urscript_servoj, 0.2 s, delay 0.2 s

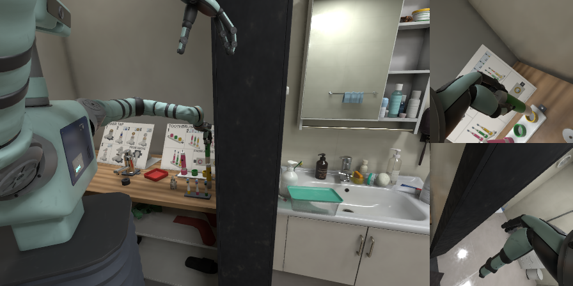R joints 138 69 -81 101 -111 115 -155, 380 -139 1459, -1 0 -100, 100 0 -1, 81, tips 13 -10 103, 18 89 104, 3 90 105. L joints 57 78 -59 96 78 -93 116, 520 452 1063, 2 0 -100, -63 -77 -1, 16, tips 13 -24 104, 20 -54 105, 5 -53 104. Torso joints 357. Base. Camera 269 -578 1406, 26 92 -30, 96 -28 -3
servoj([2.4048, 1.2083, -1.4095, 1.7702, -1.9447, 2.0043, -2.7062]) # right
rq_move(0) # right
set_thumb([0.013, -0.010, 0.103]) # right
set_index([0.018, 0.089, 0.104]) # right
set_middle([0.003, 0.090, 0.105]) # right
servoj([0.9872, 1.3571, -1.0361, 1.6712, 1.3629, -1.6193, 2.0209]) # left
rq_move(203) # left
set_thumb([0.013, -0.024, 0.104]) # left
set_index([0.020, -0.054, 0.105]) # left
set_middle([0.005, -0.053, 0.104]) # left
set_torso([0.357])
set_base([0.000, 0.000, 0.0000])

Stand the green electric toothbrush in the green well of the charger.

servoj([0.8462, 1.5218, -1.0528, 1.8008, 1.3498, -1.5843, 2.2154]) # left
rq_move(249) # left
set_thumb([0.014, -0.039, 0.100]) # left
set_index([0.019, -0.046, 0.103]) # left
set_middle([0.004, -0.047, 0.102]) # left
set_base([0.000, 0.000, 0.0001])
